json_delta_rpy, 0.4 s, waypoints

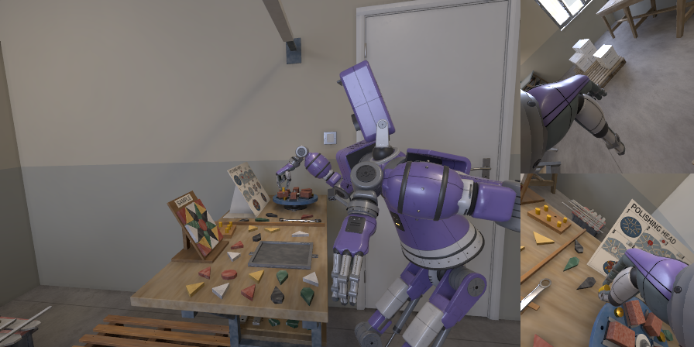R 324 -611 155, 2 0 -100, 94 -34 1, 4, tips 16 33 124, 17 57 125, 6 45 62, -10 43 56. L 415 423 158, 0 0 -100, -64 -77 0, 96, tips 15 12 123, 21 -106 124, 4 -106 125, -13 -107 122. Base. Camera 661 984 480, -13 -98 -15, -99 14 -5

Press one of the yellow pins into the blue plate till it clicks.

{"right": {"position": {"x": -56.7, "y": -32.2, "z": -33.9}, "rotation": {"roll": -0.1, "pitch": 1.0, "yaw": 0.5}, "grip": 0.00, "thumb": {"thumb_x": 2.0, "thumb_y": 16.0, "thumb_z": -5.1}, "index": {"index_x": 1.9, "index_y": -15.5, "index_z": -6.1}, "middle": {"middle_x": 0.0, "middle_y": 0.0, "middle_z": 0.7}, "ring": {"ring_x": 0.0, "ring_y": 0.0, "ring_z": -0.1}}, "left": {"position": {"x": -0.2, "y": 0.0, "z": 0.3}, "rotation": {"roll": 0.1, "pitch": 0.0, "yaw": 0.0}}}
